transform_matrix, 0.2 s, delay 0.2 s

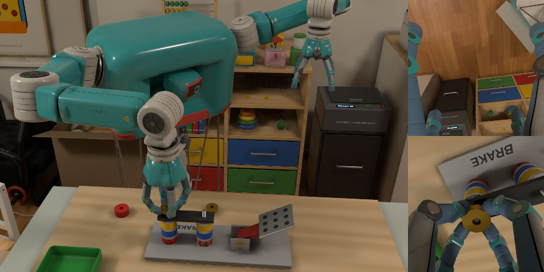R 563 -266 109, -1 0 -100, 98 -19 -1, 22, tips 0 -17 123, 18 0 123, 0 18 122, -17 0 123. L 353 322 183, 0 0 -100, 0 -100 0, 126, tips 0 73 123, 73 0 123, 0 -73 123, -73 0 123. Camera 1215 -562 684, -75 44 -50, 52 86 -2
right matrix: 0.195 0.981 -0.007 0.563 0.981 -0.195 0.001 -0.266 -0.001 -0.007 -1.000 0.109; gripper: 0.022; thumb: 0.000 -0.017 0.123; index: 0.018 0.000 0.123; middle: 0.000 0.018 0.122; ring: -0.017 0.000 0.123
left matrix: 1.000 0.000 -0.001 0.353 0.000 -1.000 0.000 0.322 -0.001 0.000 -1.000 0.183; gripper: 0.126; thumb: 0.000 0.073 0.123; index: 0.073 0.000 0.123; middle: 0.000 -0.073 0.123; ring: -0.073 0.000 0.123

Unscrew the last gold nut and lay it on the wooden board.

right matrix: -0.598 0.801 0.001 0.564 0.801 0.598 -0.002 -0.265 -0.002 -0.001 -1.000 0.110; gripper: 0.007; thumb: 0.000 -0.001 0.115; index: -0.004 0.000 0.111; middle: 0.000 -0.003 0.111; ring: 0.006 0.000 0.110
left matrix: 1.000 0.000 -0.002 0.353 0.000 -1.000 0.000 0.322 -0.002 0.000 -1.000 0.182
